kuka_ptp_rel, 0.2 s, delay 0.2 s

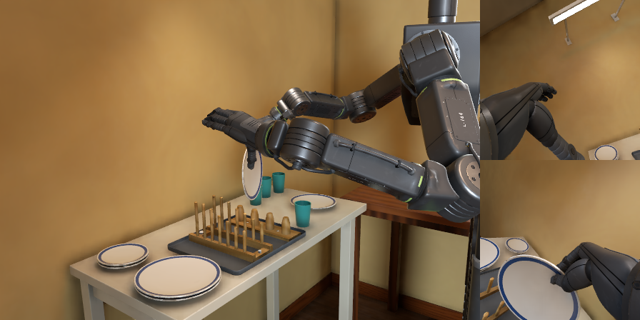R joints 51 30 -63 104 20 -62 63, 579 -29 1104, 22 24 -95, 96 14 26, 0, tips 14 33 104, 18 43 106, 6 42 103, -10 40 101, -23 48 91. L joints -24 38 49 109 116 -49 -43, 421 451 1219, 67 -46 -58, -65 1 -76, 81, tips 13 20 98, 18 -99 98, 4 -100 100, -11 -100 96, -24 -97 79. Torso joints 910. Base. Camera 49 1237 1386, 40 -89 -23, -91 -40 -3

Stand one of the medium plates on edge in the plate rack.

R: PTP_REL {A1 -0.48, A2 -3.57, A3 -0.98, A4 -3.35, A5 -4.93, A6 -1.40, A7 3.54}
L: PTP_REL {A1 -0.10, A2 -0.08, A3 -0.05, A4 0.27, A5 -0.14, A6 0.15, A7 0.09}
